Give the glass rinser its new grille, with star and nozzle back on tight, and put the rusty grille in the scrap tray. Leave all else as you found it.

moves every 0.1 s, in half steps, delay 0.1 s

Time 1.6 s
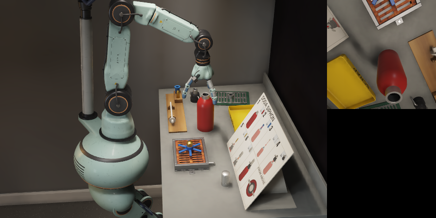C531 R527719635500600500445500584142t500418647i571541647m429541647e449621630

hold
B501501496
B502503486
B504505472
B506508458
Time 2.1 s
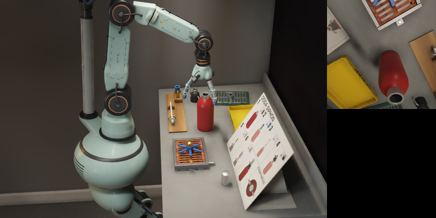C531 R528719634500600500447500585142t500418647i571541647m429541647e449621631

B507510447
B508512438
B510513432
B511514428
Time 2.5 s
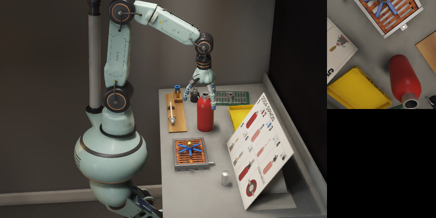C531 R528719625500600500463500593142t500418647i571541647m429541647e450621635

B511514428
B510513430
B509512434
B508511440
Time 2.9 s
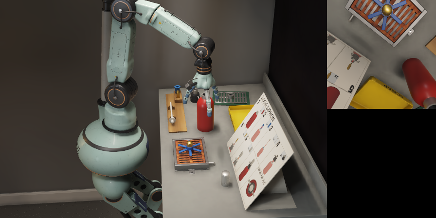C531 R527719615500600500481500598142t500418647i571541647m429541647e452621640

B507509451
B505507463
B503505476
B502502490
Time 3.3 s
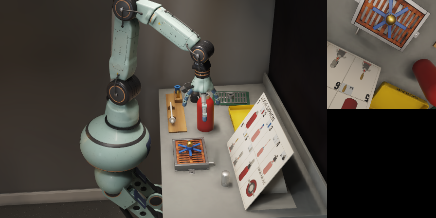C531 R524719607500600500497500600142t500418647i571541647m429541647e455621644

hold
hold
hold
hold
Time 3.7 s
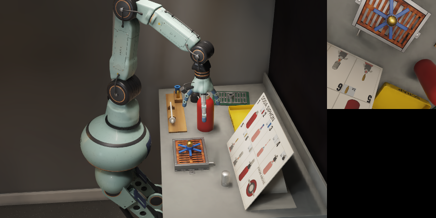C531 R524719606500600500498500600142t500418647i571541647m429541647e455621644

hold
hold
R488528501500514500500t500504500i496498500m504498500
R474556503500530500500t500512500i490494500m510494500
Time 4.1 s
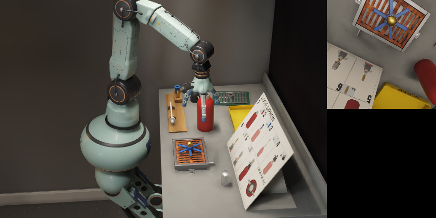C531 R524720606500600500500500600142t500418647i571541647m429541647e455621644

R470566505500536500500i490494500m510494500
R468566505500536500500t500510499i491495499m509495499
R470566505500536500500t500506500i491495500m509495500
R470566505500536500500t500505500i490495500m510495500
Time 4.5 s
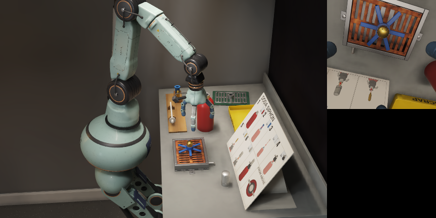C531 R517734607500600500526500596119t500432647i558534647m442534647e457621643

R470564505500534500500t500505500i490494500m510494500
R472558504500540500500t500507500i490494500m510494500
R484534503500564500500t500508500i490494500m510494500
R496512501498592501500t500508500i490494500m510494500
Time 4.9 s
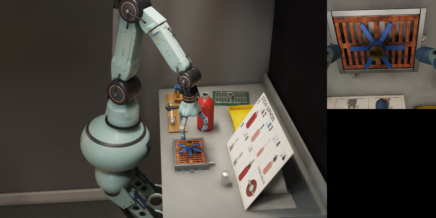C531 R511748608500600500555500583096t500439647i547527647m453527647e461622640

R500502500498606501500t500508500i490494500m510494500
R500498500500608500500t500508500i490494500m510494500
R500498500500608500500t500509500i489494500m511494500
R500500500500606500500t500510500i489494500m511494500
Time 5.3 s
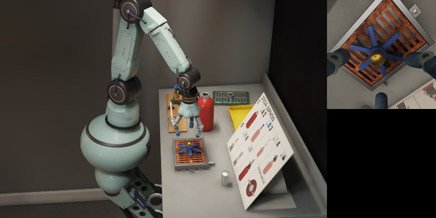C531 R511748608500600500598500520072t500449647i535520647m465520647e462622640

R500500500500608500500t500512500i495497500m505497500
R500500500500610500500t500512500i496498500m504498500
R500500500500610500500t500512500i498499500m502499500
R500500500500608500500t500504499i492495498m508495498
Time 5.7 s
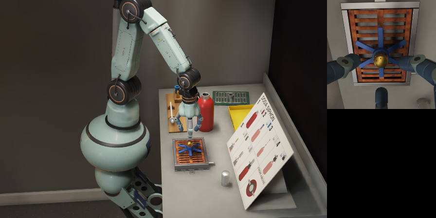C531 R511748608500600500581500442051t500463647i527516647m473516647e462622640

R500500500500608500500t500514495i479488491m521488491
R500500500500608500500t500506499i494496498m506496498
R500500500500606500500t500501501i506504502m494504502
R500500500500610500500
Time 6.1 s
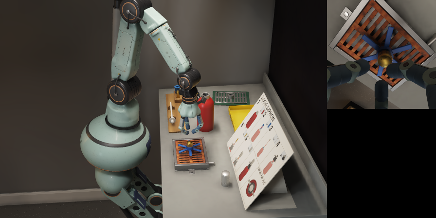C531 R511748608500600500513500401024t500474644i515509643m485509643e462622640

R500500500500608500500
R500500500500600500500
R500500500498562501500
Ri501500500m499500500
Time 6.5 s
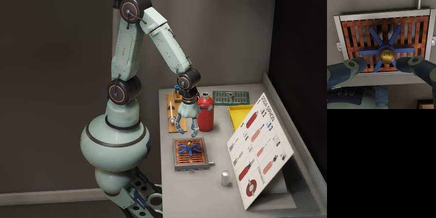C531 R511748608500600500442500419043t500470646i525515647m475515647e462622640

R500500500500502500500
hold
hold
R499514496500512500500
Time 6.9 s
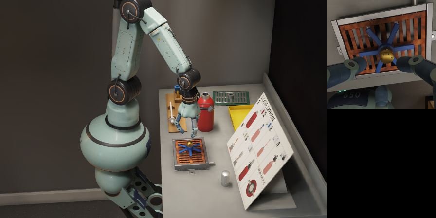C531 R511748608500600500439500421044t500470646i526515647m474515647e462622640

R499528490500526500500
R499534488500530500500
R500534492500530500500
R499534496500528500500
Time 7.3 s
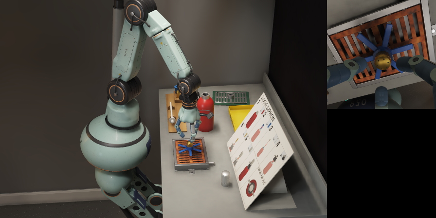C531 R511753606500600500427500431044t500470646i526515647m474515647e467624637

R499534498500526500500t500505500i496498500m504498500
R499528498499516498500
R500520500i496498500m504498500
R500510500t500505500i496497500m504497500
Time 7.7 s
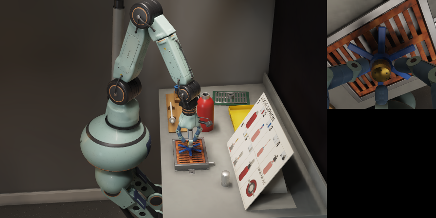C531 R511761606500600500416501446036t500474646i523513647m477513647e472626634

Ri496497500m504497500
Rt500505500i496497500m504497500
Rt500505500i495498500m505498500
Rt500505500i495498500m505498500
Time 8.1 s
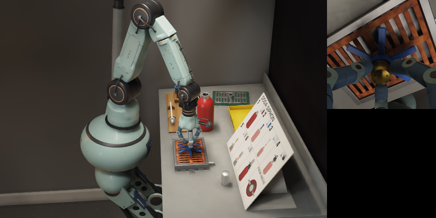C531 R511762606501600500416501446027t500479647i519510647m481510647e473626633

Rt500499500i495498500m501500500
Rt500505498i495497497m506496497
Rt500515493i483490490m518489490
R500500500500498500500t500519491i479487486m523487486
R500500500500484500500i480488487
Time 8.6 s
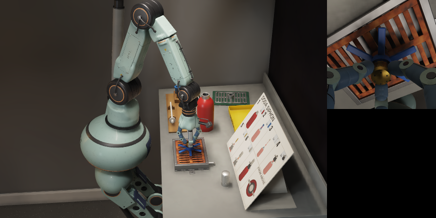C531 R511762606501600500416501445021t500481647i516509646m483510647e473626633

R500500500500466500500
R500498500500444500500
R500498500500434500500
R500498500498454501500
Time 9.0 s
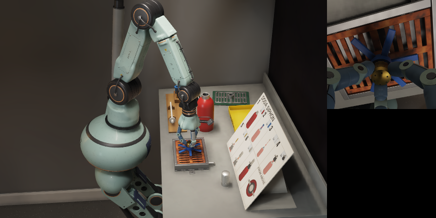C531 R511762606500600500438501422021t500482646i515509646m483509646e474626633

hold
R498500501500498500500
hold
hold
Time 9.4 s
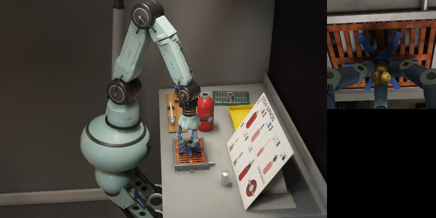C531 R511762606500600500449500414021t500482646i515509646m483509646e474626633

R500498500500458500500t500520489i478485485m525487484
R500498500500414500500t500521489i477485484m527486483
R500498500500396500500i477484484
R498498499500396500500i477485484m526486483
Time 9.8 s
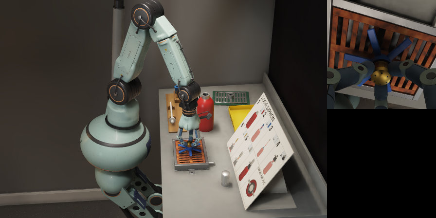C531 R511762606500600500488500401020t500482646i515509646m483509646e474626633

R499498498500398500500t500520489i478485485m525487484
R500498500500398500500
R499498498500394500500
R499498498500396500500
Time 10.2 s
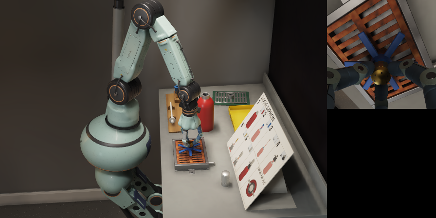C531 R511762606500600500562500421020t500482646i515509646m484509646e474626633

R499498498500396500500t500519490i478486486m523487485
R499500498500398500500
R499500498500396500500
R499498498500396500500
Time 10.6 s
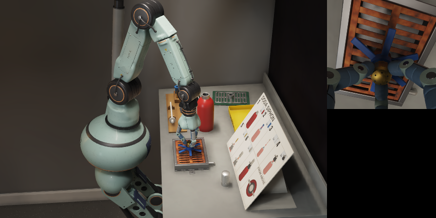C531 R511762606500600500599500488020t500482646i516509646m484509646e474626633

R499498498500396500500
R499500498500398500500
R501500498500398500500
R501498498500396500500
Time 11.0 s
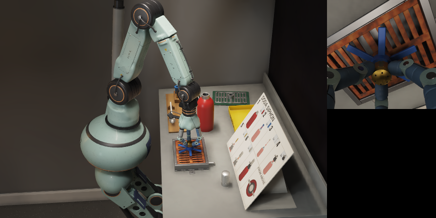C531 R511762606500600500579500562020t500482646i516509646m484509646e474626633

R501500498500396500500
R501500498500398500500
R502498499500396500500
R502500499500396500500t500514493i483489490m518490490
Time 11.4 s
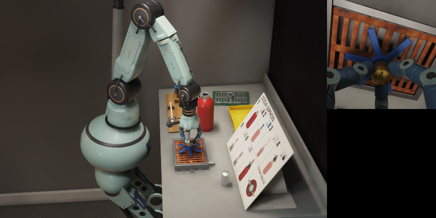C531 R511762606500600500511500599020t500482646i516509646m484509646e474626633

R501500498500396500500t500505498i494496497m506496497
R502500499500404500500t500499500i501500500m499501500
R500500500500438500500t500497500i503501500m498501500
Rt500495500i504502500m496502500
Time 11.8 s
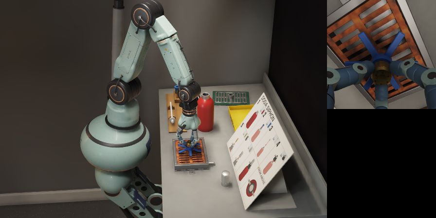C531 R511762606500600500443500582024t500481646i517510647m482510646e474626633

Rt500493500i506503500m495503500
R500500500t500495500
Rt500498500i503501500
Rm499501500
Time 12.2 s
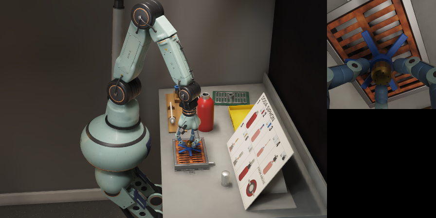C531 R511762606500600500440500580036t500474646i522513647m478513646e474626633

R500500500500508500500
R498500501500544500500
R498500501500586500500
R500500500499606498500
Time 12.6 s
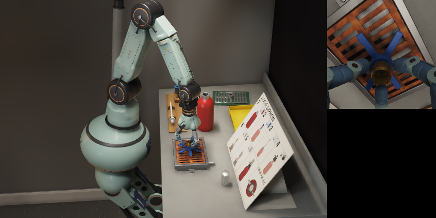C531 R511762606500600500460500592036t500474646i523513647m477513646e474626633

R500500500500606500500
R500500500500608500500
R500500500500610500500
R500500500500608500500
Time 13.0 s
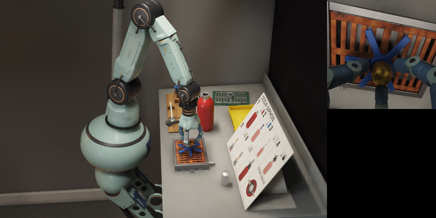C531 R511762606500600500540500591036t500474646i523513647m477513646e473626633

R500500500500606500500
R500500500500606500500
R500500500500606500500
R500500500500608500500
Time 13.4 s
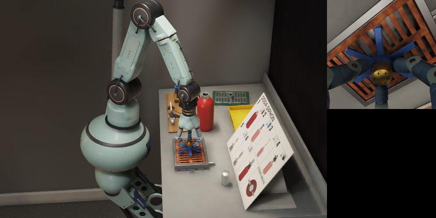C531 R511762606500600500594500534036t500474646i523513647m477513646e473626633

R500500500500610500500
R500500500500610500500
R500500500500608500500
R500500500500608500500
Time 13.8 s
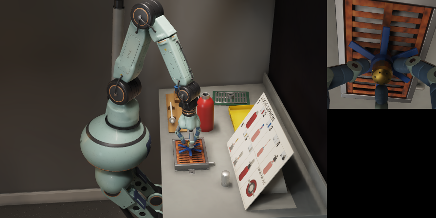C531 R511762606500600500589500454036t500474646i523513647m477513646e473626633

R500500500500608500500
R500500500500608500500
R500500500500608500500
R500500500500608500500
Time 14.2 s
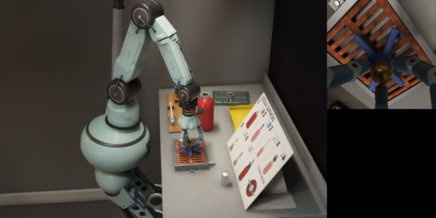C531 R511762606500600500527500404036t500474646i523513647m477513646e473626633

R500500500500606500500
R500500500500608500500
R500500500500610500500
R500500500500608500500
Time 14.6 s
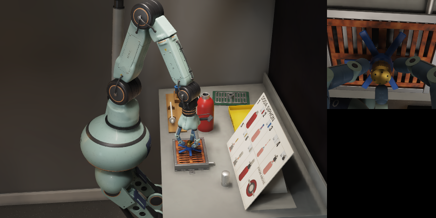C531 R511762606500600500447500415036t500474646i523513647m477513646e473626633

R500500500498606501500
R500500500498608501500
R501500502500608500500t500504500i496498500m504498500
R500500500500606500500
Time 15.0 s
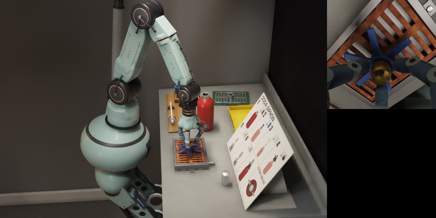C531 R511762606500600500402500480036t500474646i523513647m477513646e473626633

R500500500500602500500t500504500i496498500m504498500
R500500500500562500500t500504500i496498500m504497500
Rt500504500i496498500m504497500
Rt500504500i496498500m504497500
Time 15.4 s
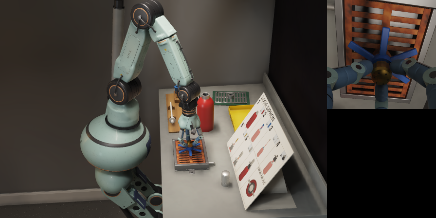C531 R511762606500600500407500537025t500479646i518510647m482510647e473626633

Rt500499500i495497500m500500499
R500500500500492500500t500505498i494496497m507496497
R500500500500454500500t500512494i485491491m516491491
R500500500500414500500t500515493i483490489m518490490
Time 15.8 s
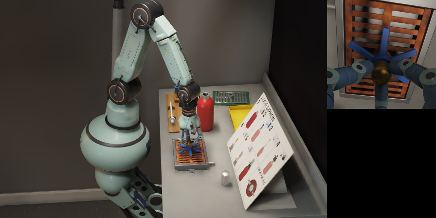C531 R511762606500600500405500531022t500480647i516509647m483509647e473626633

R500500500500396500500
R500498500500392500500t500515493i483489489m520490489
R500498500500394500500t500517492i481488488m522489488
R500498500500392500500t500519490i478487485m524488485
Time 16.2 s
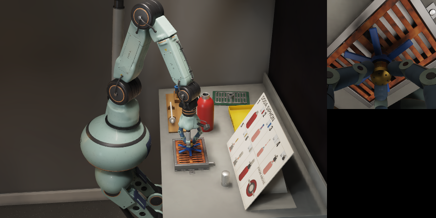C531 R511762606500600500411500455020t500481646i515509646m484508646e474626633

R500498500500392500500
R500498500502392499500m523488486
R500498500502392499500i479486486
R500498500500392500500
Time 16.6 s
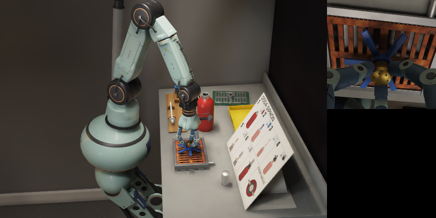C531 R511762606500600500472500404020t500482646i515509646m484509646e474626633

R498498501500392500500
R498498501500392500500
R500498500500390500500
R500498500500392500500
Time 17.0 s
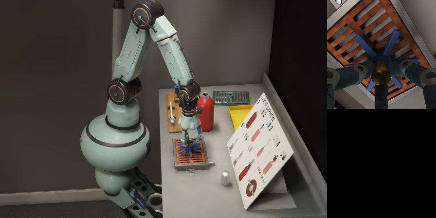C531 R511762606500600500552500414020t500482646i515509646m484509646e474626633

R500498500500394500500
R500498500500392500500
R499498498500392500500
R499498498501392502500
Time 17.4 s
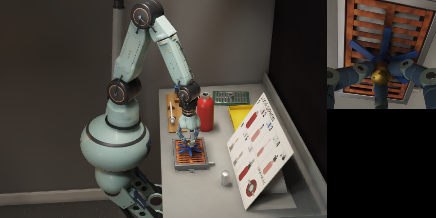C531 R511762606500600500598500478020t500482646i515509646m484509646e473626633

R500498500501392502500
R500498500500392500500
R499498498500390500500
R499500498500394500500
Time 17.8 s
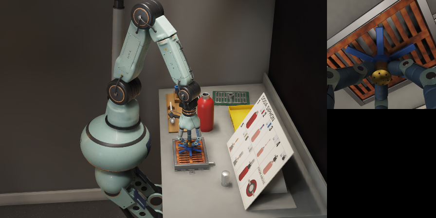C531 R511762606500600500582500557020t500482646i515509646m484509646e474626633

R499500498500394500500
R499498498500390500500
R500498500500392500500
R500500500500392500500t500514493i483489489m517490490
